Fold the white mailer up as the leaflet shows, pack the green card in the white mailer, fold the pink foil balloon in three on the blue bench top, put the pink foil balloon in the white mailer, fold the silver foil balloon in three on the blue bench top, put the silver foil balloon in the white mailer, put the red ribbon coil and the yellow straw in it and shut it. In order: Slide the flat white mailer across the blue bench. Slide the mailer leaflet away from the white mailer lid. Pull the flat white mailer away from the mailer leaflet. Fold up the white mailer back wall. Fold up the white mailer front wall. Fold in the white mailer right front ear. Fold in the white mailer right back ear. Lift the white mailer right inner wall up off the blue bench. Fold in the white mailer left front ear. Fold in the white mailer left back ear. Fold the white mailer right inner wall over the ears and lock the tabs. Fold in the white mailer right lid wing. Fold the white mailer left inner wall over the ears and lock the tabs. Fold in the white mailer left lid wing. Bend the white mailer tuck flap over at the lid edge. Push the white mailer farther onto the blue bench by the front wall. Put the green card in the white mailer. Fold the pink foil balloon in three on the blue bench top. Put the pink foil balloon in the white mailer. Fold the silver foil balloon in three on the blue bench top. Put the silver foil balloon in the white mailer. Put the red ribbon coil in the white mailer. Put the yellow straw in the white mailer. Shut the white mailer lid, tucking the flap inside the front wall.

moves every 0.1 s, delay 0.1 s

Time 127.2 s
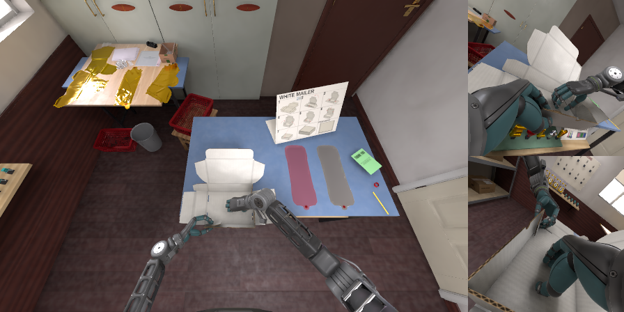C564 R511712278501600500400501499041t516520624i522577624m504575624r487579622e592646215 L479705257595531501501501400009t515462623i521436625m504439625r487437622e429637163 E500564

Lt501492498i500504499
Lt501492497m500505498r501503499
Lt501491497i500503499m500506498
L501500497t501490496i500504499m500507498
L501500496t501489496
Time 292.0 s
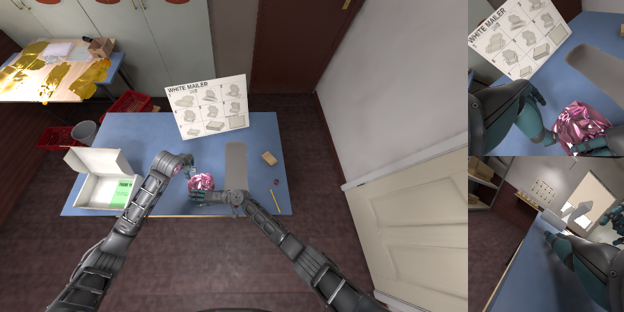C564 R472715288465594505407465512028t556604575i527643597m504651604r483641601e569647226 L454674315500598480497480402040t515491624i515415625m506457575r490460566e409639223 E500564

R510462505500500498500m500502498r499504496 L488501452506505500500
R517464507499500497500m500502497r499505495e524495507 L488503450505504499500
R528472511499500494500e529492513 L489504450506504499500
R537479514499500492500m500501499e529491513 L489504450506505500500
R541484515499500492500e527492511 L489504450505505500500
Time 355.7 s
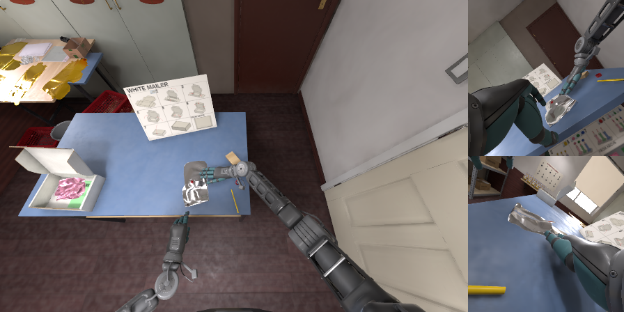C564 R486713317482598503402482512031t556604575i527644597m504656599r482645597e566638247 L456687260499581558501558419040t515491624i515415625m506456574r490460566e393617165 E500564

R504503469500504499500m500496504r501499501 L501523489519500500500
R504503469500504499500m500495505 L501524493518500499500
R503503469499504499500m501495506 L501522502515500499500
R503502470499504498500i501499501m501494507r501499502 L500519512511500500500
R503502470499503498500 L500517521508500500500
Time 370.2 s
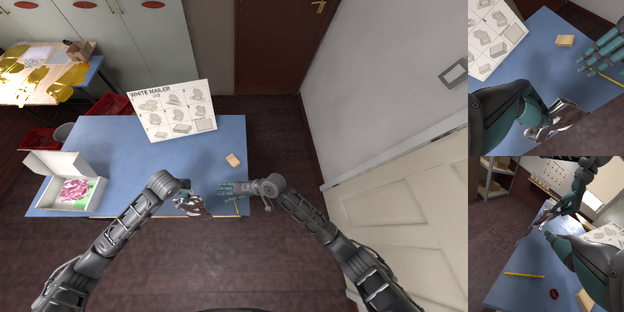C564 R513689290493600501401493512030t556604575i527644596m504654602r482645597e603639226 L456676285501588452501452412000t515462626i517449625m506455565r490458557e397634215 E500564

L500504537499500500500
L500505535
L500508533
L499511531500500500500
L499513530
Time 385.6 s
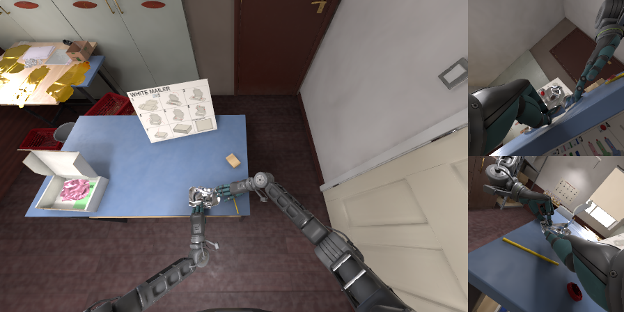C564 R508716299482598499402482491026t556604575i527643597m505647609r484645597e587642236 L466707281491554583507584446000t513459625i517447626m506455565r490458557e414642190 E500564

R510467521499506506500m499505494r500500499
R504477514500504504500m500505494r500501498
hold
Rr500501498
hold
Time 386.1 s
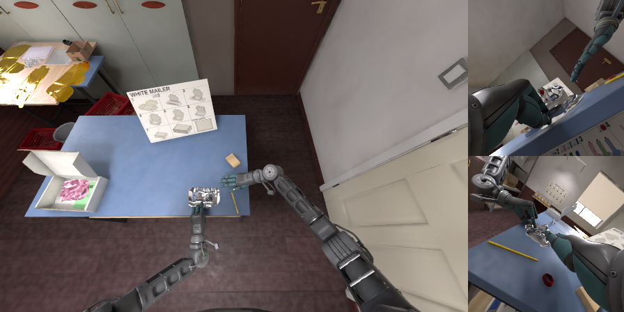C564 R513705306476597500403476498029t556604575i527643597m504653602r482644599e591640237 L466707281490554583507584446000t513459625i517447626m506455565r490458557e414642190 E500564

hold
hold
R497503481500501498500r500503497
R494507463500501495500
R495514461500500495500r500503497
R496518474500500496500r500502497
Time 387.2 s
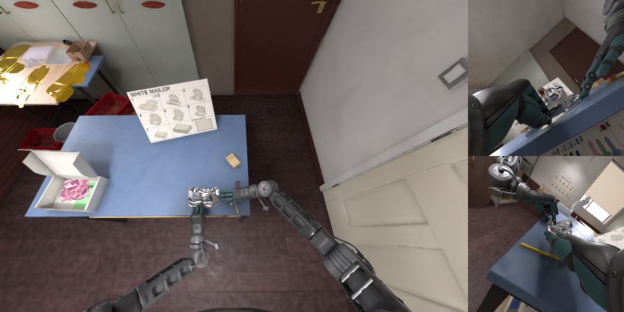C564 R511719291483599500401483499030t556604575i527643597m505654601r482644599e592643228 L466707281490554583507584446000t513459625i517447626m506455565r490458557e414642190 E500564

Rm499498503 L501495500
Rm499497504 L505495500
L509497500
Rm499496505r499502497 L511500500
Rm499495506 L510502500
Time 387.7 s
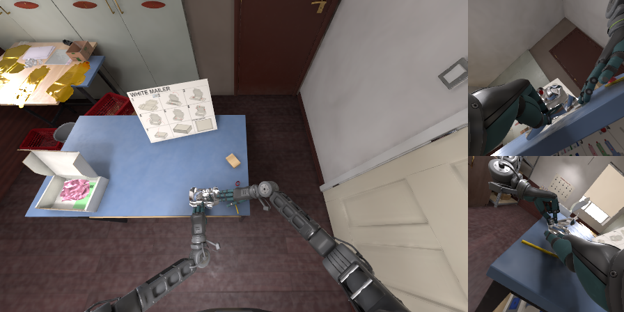C564 R511720291481598500402481499031t556604575i527644597m505656599r483644599e592643228 L468705281490554583507584446000t513459625i517447626m506455565r490458557e414642190 E500564

L506505499
Rm499494507r499502497 L502507499
Rr499502496 L500505500
Rm499493507r499502495
Rm499493508r499503494
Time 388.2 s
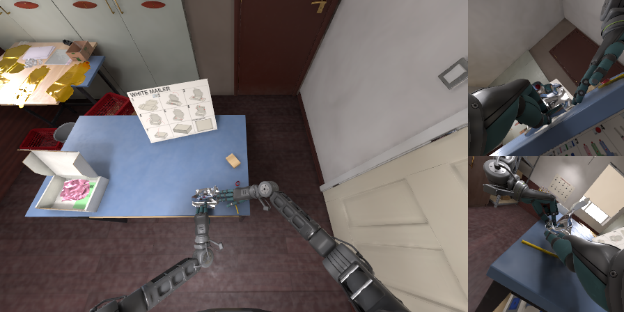C564 R511720291481598500402481499031t556604575i527643597m504655600r482644599e592643228 L471707281490554584507584446000t513459625i517447626m506455565r490458557e417644191 E500564

Rr500503494
Rm499492509r501500501
Rr501499503
Rr500498504
Rm499491509r500498503
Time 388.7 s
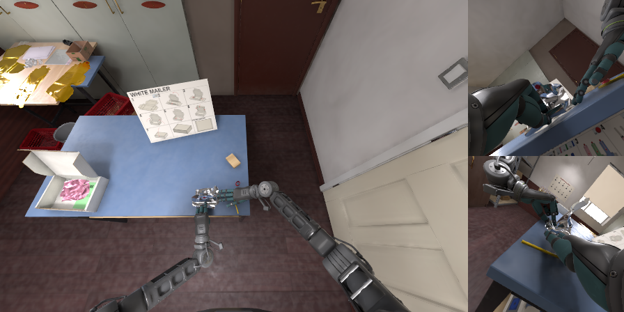C564 R511720291481598500402481499030t556604575i527643597m504655600r482647595e592643228 L471707281490554584507584446000t513459625i517446626m506455565r490458557e417644191 E500564

R502502500m499491510
R501499500r500499501
R501497500m499491510
R501495499m499491509
R501492499
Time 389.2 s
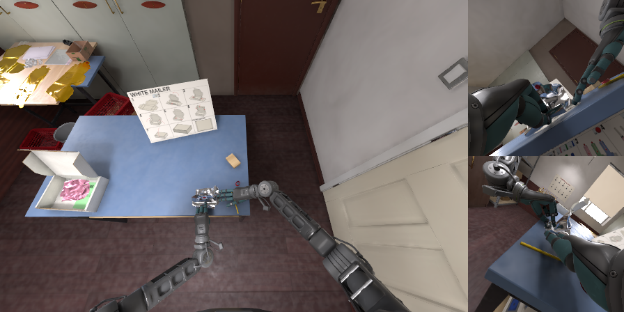C564 R511718291481598500402481499029t556604575i527643597m504652603r482645598e592643228 L471707281490554584507584446000t513459625i517446626m506455565r490458557e417644191 E500564

R503487500m499495505
R504481500500498500500m500499501
R504477499500495502500m501505495
R503476499500491503500m501507493
R501475498499488504500m501506493
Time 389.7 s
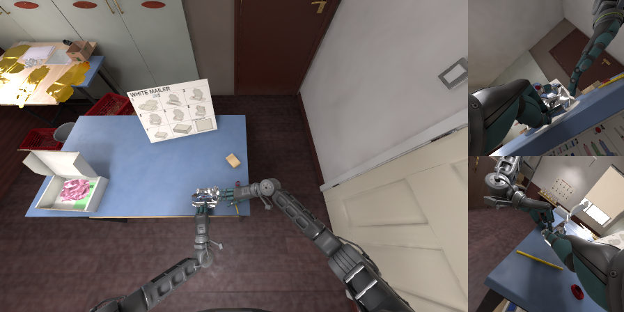C564 R512710291481598499402481495026t556604575i527643597m504647609r482645598e596642228 L471707281490554584507584446000t513459625i517446626m506455565r490458557e417644191 E500564

R500477498499489504500
R501487499499494503500
hold
hold
hold
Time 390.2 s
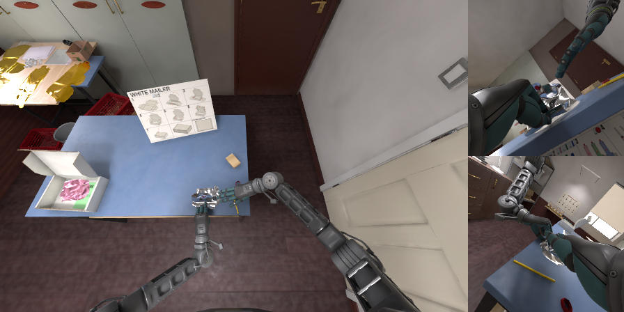C564 R512702290476597495405476482029t556604575i527643597m505653602r482645598e598640231 L471707281490554584507584446000t513459625i517446626m506455565r490458557e417644191 E500564

hold
hold
hold
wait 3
R500498497492499499500
R500496493485498499500
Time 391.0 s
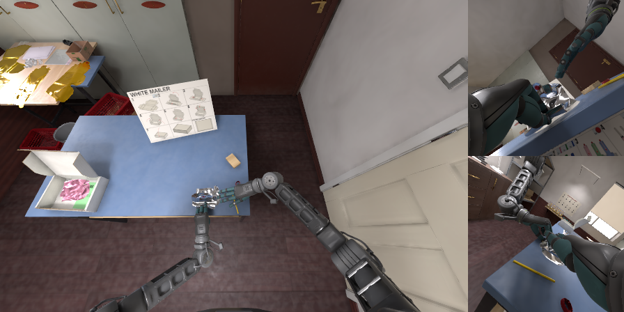C564 R512702290476597495405476482029t556604575i527643597m505653602r482645598e597640231 L471707281490554584507584446000t513459625i517446626m506455565r490458557e417644191 E500564

R499495493482497499500
R500497492481497500500
R500496492480497500500
R500496492480498499500
R499497492481498499500
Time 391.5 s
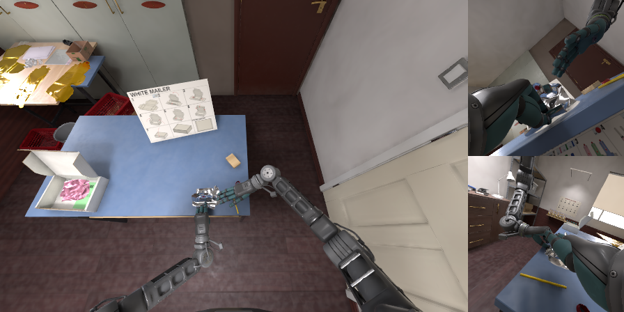C564 R512699285478591464405472486029t556604575i527643597m505653602r482645598e592639238 L471707281490554584507584446000t513459625i517446626m506455565r490458557e417644191 E500564

R499497491481497499500
R500497491481497499500
R499497492482498499500
R496498492484498499500
R491500493486498499500
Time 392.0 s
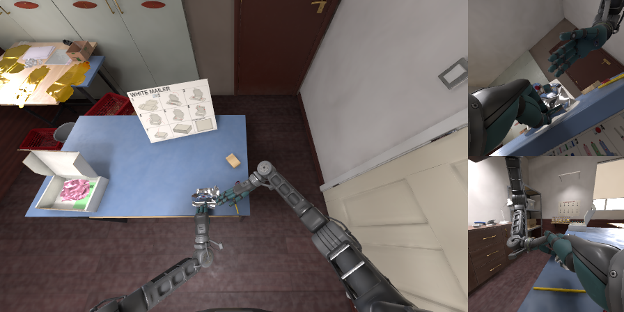C564 R512697279482573434405470493029t556604575i527643597m505653602r482645598e583638245 L471707281490554584507584446000t513459625i517446626m506455565r490458557e417644191 E500564

R482502495492499500500
R474503497
R471503497
R471504497
R475505500502501500500
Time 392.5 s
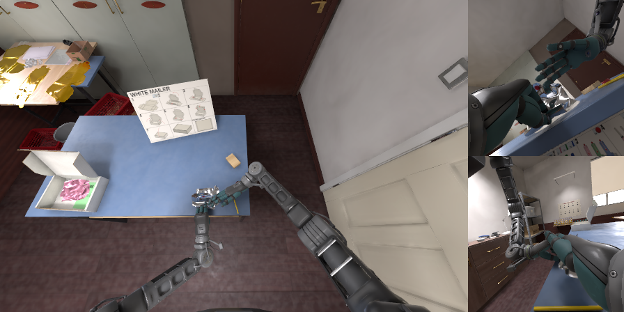C564 R501697277483564425405469495029t556604575i527643597m505653602r482645598e572638248 L471707281490554584507584446000t513459625i517446626m506455565r490458557e417644191 E500564

R480506505504501500500
R488508510508501500500
R493509514510502501500
R496510515512503501500
R496510515513503501500
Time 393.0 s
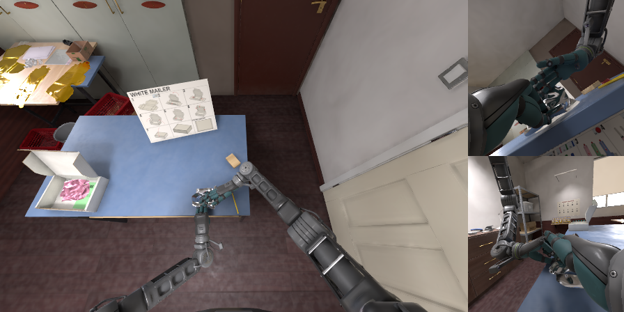C564 R492701280482571432405469494029t556604575i527643597m505653602r482645598e564636251 L471707281490554584507584446000t513459625i517446626m506455565r490458557e417644191 E500564

R498511514514503501500
R498512514515504501500
R498513513515504501500
R498513512515503501500
R498514512516503501500e509504494
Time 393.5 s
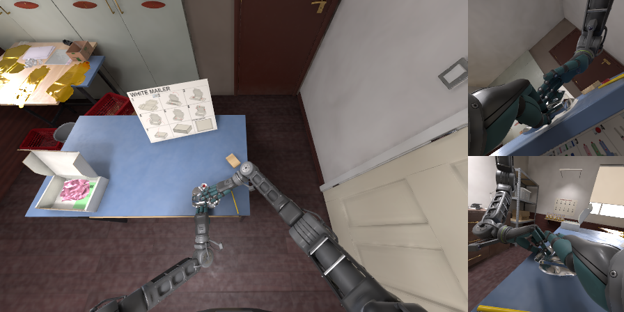C564 R490708289477585453405469492029t556604575i527643597m505653602r482645598e566637250 L471707281490554584507584446000t513459625i517446626m506455565r490458557e417644191 E500564

R498515511516504502500e509504493
R498514511516504502500
R499513510515503502500
R499509506509502501500
hold
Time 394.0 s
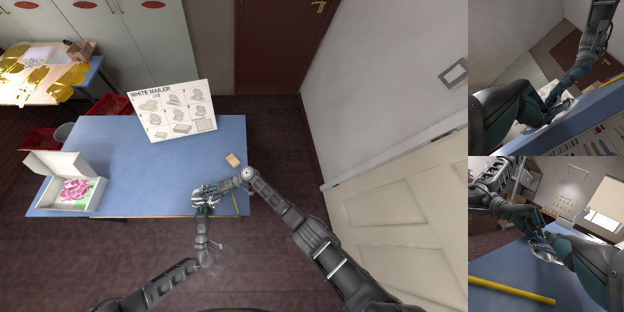C564 R489716296472594481406469488029t556604575i527643597m505653602r482645598e569639246 L471707281490554584507584446000t513459625i517446626m506455565r490458557e417644191 E500564

hold
R501500500
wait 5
R502506501504501500500
R503512503507501501500
R504515504508502501500
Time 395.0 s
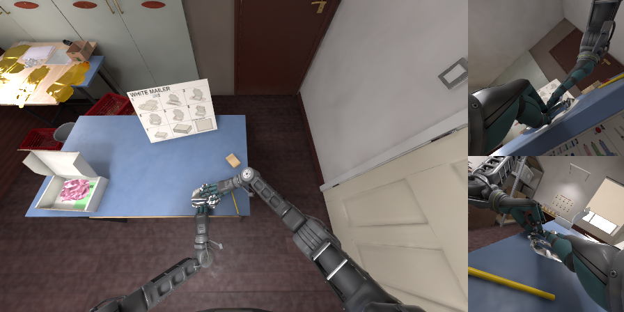C564 R489717297471595486405470488029t556604575i527643597m505653601r482645598e569640245 L471707281490554584507584446000t513459625i517446626m506455565r490458557e417644191 E500564

R503513505507502501500
R504514504505501500500
R505513503
R504510501m498498503
Ri499496505
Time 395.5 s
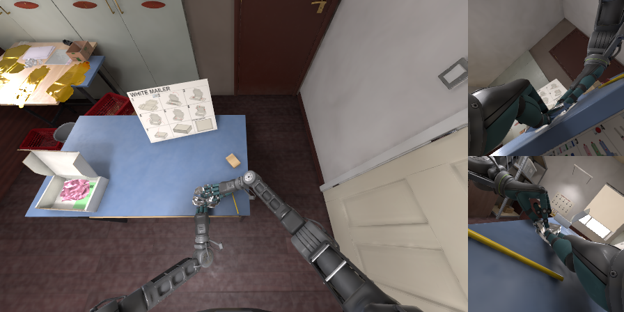C564 R490723300468595496406468487032t556604574i528646593m506656598r482647595e568640244 L471707281490554584507584446000t513459625i517446626m506455565r490458557e417644191 E500564

Ri499495506m497495507r500497504
Rm497494508r500496505
Ri499494507m497493508r500495505
Ri499494507m496493508r500495505
Ri499494507m496493508r500495505
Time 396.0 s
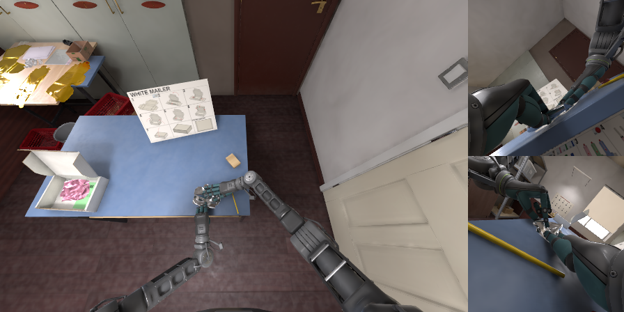C564 R490724300467594496407467486032t556604575i527646594m506656598r482647595e567640244 L471707281490554584507584446000t513459625i517446626m506455565r490458557e417644191 E500564

Ri499494507m496492509r500495505 Lt503491497
Ri499493507 L499500499t503495498i501507497m500501503r500501502
Ri499493507m496491509r501495505 L499499498t502502499i499500499m500501507r500502506
Ri499493507m496491509r501496506 L500498497t502505500i499495500m500501508r500502508
Rm495491509 L500497497t502506500i498490501m500500506
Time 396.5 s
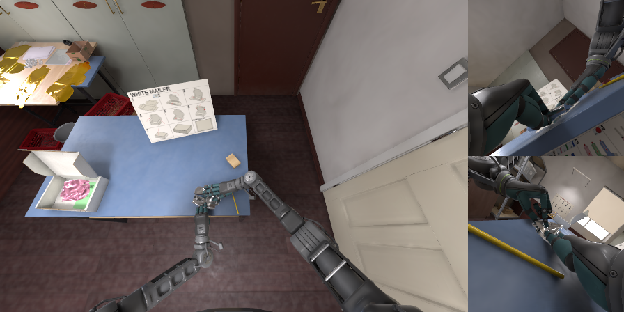C564 R490723300466594496407466486030t556604575i527644596m505655600r482645597e567640244 L470706280490554584507584446000t513461624i516448626m506457569r490459561e417644190 E500564

Ri499494507m495491509r501496505 L500497496t502512500i498482499m500500504
Rm495491510r501497504 L500496497t501513499i498484499
Ri500494507m496491510r501498502 L501497498i499491499m500500501
Rr501496504 L501498498t500509500i500500499
Rr501497503 L501498497t500507501
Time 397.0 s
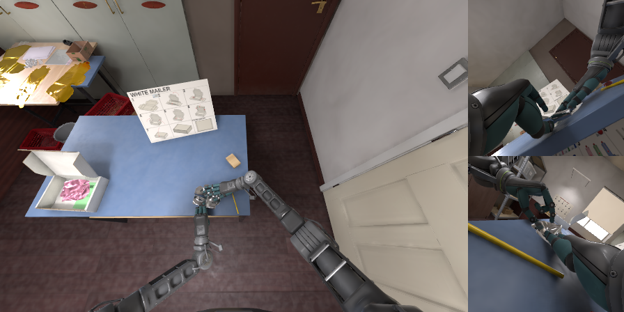C564 R490723300466594496407466486030t556604575i526644597m505655601r482645598e567640244 L470704279490554583507584446012t515471623i514431626m506457575r490460566e416643189 E500564

Rm496490510r501496504 L501497495
Rr501496503 L501497489
L500497484t500503501
Ri501494506 L500496480t500501501
Rm496490510 L500495480499500500500t500508500i500489500
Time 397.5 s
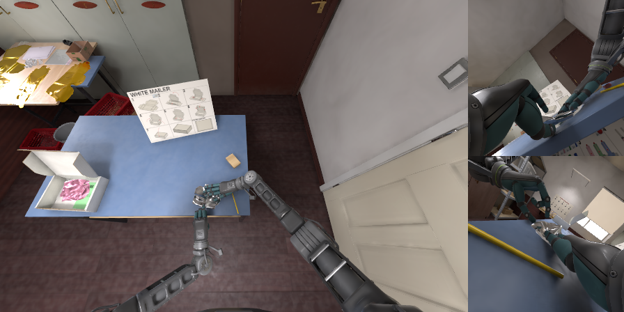C564 R490723300466594496407466486030t556604575i526643597m504654601r482644598e567640244 L470703274490554583507584446017t515477624i515434625m506457575r490460566e414642187 E500564

L500491484495500500500t500514500i500481500
R504508499r501497504 L498487489490500499500i500483500
L496482495486501499500
Rr500498503 L496479499483502499500
L495479501482502499500
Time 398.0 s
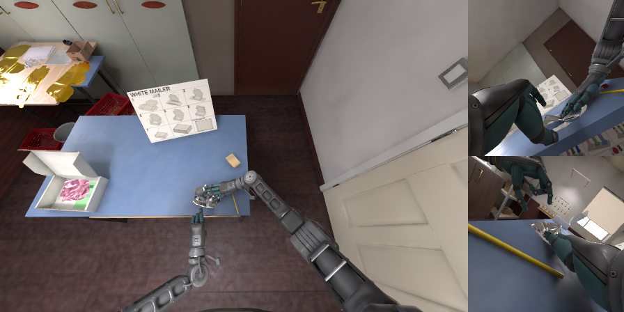C564 R490723300466594496407466486029t556604575i526643597m505654601r483644598e567640244 L469696268492568573507574433039t515491624i515416625m506457575r490460566e407636180 E500564

Rm495489510 L494481501482503499500
L493483503483504499500
Rr500498502 L492486505483505500500t500499500
L491489506483505500500
Ri502495505m496489511 L490491506483506500500
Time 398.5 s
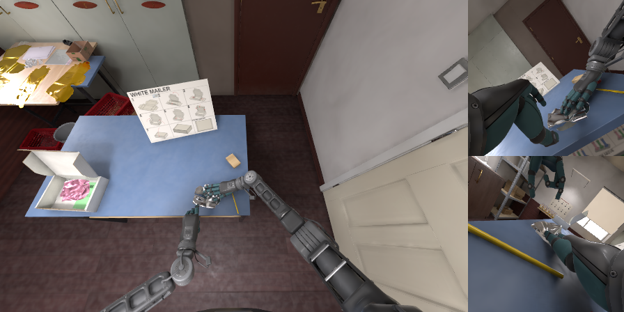C564 R490723300466594496407466486029t556604575i526643597m504654601r482644598e567640244 L465688268497588548502548412040t515491624i515416625m506457575r490460566e395627178 E500564

Rr500499502 L489492507483506501500e476485523
L489492508482506501500
L490492508482506501500
L490493507482506500500
Rr500499501 L489493507482506500500
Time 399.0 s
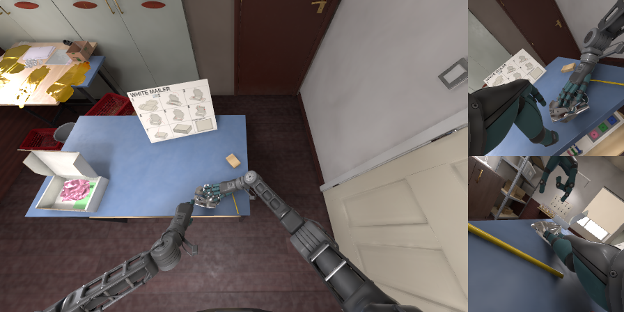C564 R490723300466594496407466486030t556604575i526643597m504654601r482645598e567640244 L459684271499598518491518402039t515490624i515416625m506457575r490460566e383619189 E500564

Rm495488512r500498501 L491494506485506500500
Rr500499500 L495496503491503500500
Rr500498501
Rm495488512r500499501 L501501498499500500500
Ri502495506
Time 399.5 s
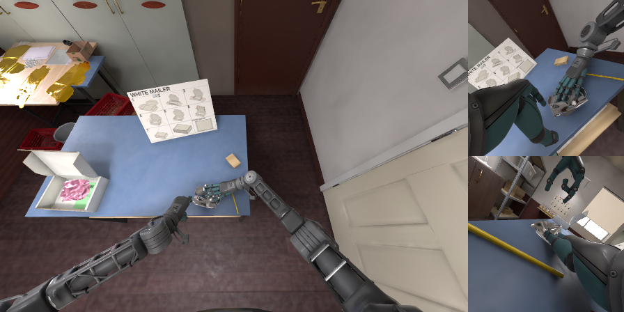C564 R490723300466594496407466486030t556604575i526643597m504654601r482644597e567640244 L456682273500600500484500401039t515490624i515416625m506457575r490460566e377614199 E500564

R503507499m495487513
R502504499
R501500498
R500498498r500501500
R500494499i502497503m496489510
R501484501i502499501
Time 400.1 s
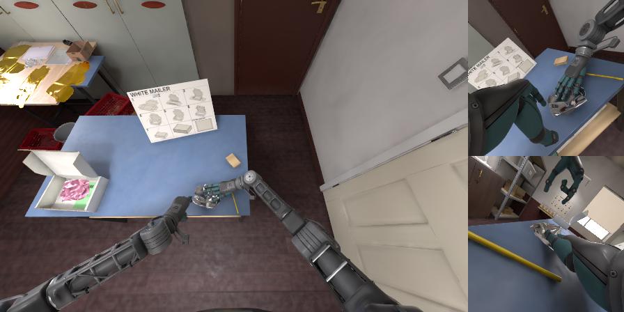C564 R490722300467594496407467486027t556604575i527640601m503651605r482644598e569641243 L456682272500600500484500401039t515490624i515416625m506457575r490460566e377614199 E500564

R502475502i500502498m499494505r500501499
R503469502i499504495m501501499r500502498
R508469501500502498500i498504496m504508493
R521471498500504494500m504509491
R534473495500506491500i499501499m503508492
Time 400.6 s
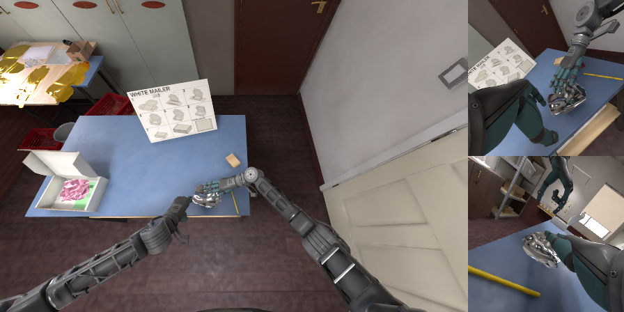C564 R492709301470595497405470488025t556604575i528642598m501645610r482646597e578641241 L456682272500600500484500401039t515490624i515416625m506457575r490460566e377614199 E500564

R542474494500508490500
R544474494500509489500
R544474494500509489500i500499500
R538477495500508491500
R522487496500504495500i500499500
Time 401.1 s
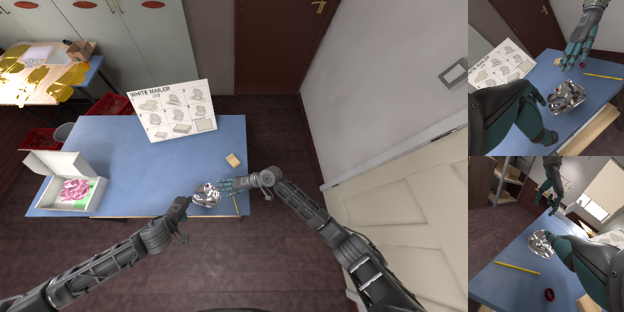C564 R514694298489599500401489502028t556604575i526641600m504653602r482646597e601637234 L456682272500600500484500401039t515490624i515416625m506457575r490460566e377614199 E500564

R506496499i500504495
hold
hold
hold
R481507496500501503500i501503496
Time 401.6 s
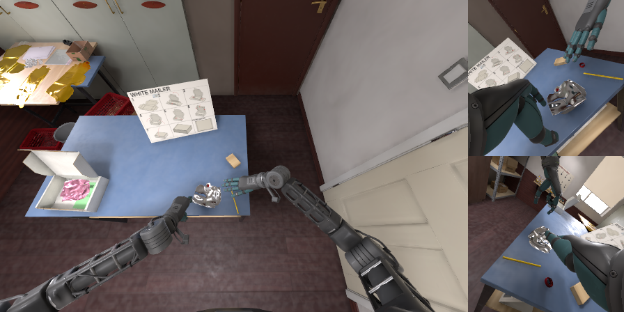C564 R519691297493600501400493505028t556604575i526641601m504653602r482646597e606636233 L456682272500600500484500401039t515490624i515416625m506457575r490460566e377614199 E500564

R461514492500502507500
R451517489500503509500i500499500
R453517489501503509500i500503496
R455516490501503508500
R455517490501503508500
